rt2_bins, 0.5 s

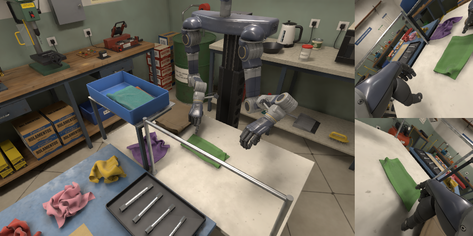R 379 106 69, 14 8 -99, 85 51 16, 72, tips 15 -12 123, 15 105 124, 6 43 75, -10 40 66, -22 39 60. L 414 445 171, 23 0 -97, -87 45 -20, 50, tips 15 -14 124, 21 -79 125, 4 -80 125, -12 -80 122, -28 -82 110. Base. Camera 1129 740 845, -55 -59 -58, -71 70 -5

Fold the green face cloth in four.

0 143 149 148 123 137 183 65 128 128 128 128 128 128 128 128 128 128 128 128 128 128 128 128 128 128 128 128 128 122 128 128 128 128 128 128 128 128 128 128 128 128 128 128 128 128 128 128
